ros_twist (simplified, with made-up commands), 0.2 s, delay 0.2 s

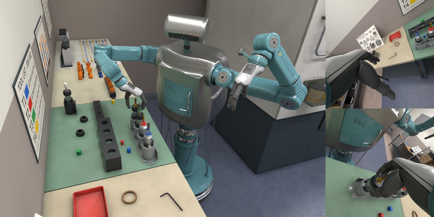R 417 -62 986, 0 0 -100, -56 83 0, 47, tips 15 16 125, 24 78 126, 6 78 126. L 339 411 1181, 0 0 -100, -100 0 0, 96, tips 15 12 123, 21 -106 124, 4 -106 125. Base. Camera 1115 686 1604, -66 -54 -52, -65 76 4

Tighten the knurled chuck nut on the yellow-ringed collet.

right_twist: {linear: {x: 0.000, y: 0.002, z: 0.000}, angular: {x: 0.00, y: 0.00, z: 2.02}}
right_gripper: {position: 0.047}
right_thumb: {thumb_x: 0.000, thumb_y: 0.000, thumb_z: 0.000}
right_index: {index_x: 0.000, index_y: 0.000, index_z: 0.000}
right_middle: {middle_x: 0.000, middle_y: 0.000, middle_z: 0.000}
left_twist: {linear: {x: 0.000, y: 0.000, z: 0.000}, angular: {x: 0.00, y: 0.00, z: 0.00}}
left_gripper: {position: 0.096}
left_thumb: {thumb_x: 0.000, thumb_y: 0.000, thumb_z: 0.000}
left_index: {index_x: 0.000, index_y: 0.000, index_z: 0.000}
left_middle: {middle_x: 0.000, middle_y: 0.000, middle_z: 0.000}
cmd_vel: {linear: {x: 0.000, y: 0.000}, angular: {z: 0.00}}
